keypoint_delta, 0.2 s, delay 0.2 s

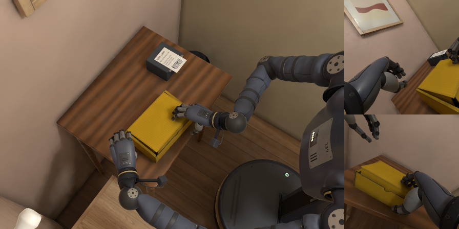R 81 1169 495, -39 92 3, -76 -34 55, 75, tips 15 3 124, 21 92 125, 4 95 125, -13 93 121, -27 93 108. L -116 1084 404, -11 72 69, 19 69 -70, 12, tips 15 -33 125, 21 -60 125, 4 -60 125, -12 -61 122, -28 -63 110. Base. Camera 1264, 3 91 42, 100 -3 0

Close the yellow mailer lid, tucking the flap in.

R505523497490499507498497501t500500500i500499500m500497501r500499500l500500500 L495485519500511481505521480t500499499i500500500m500500500r500501500l500500500 B500500500
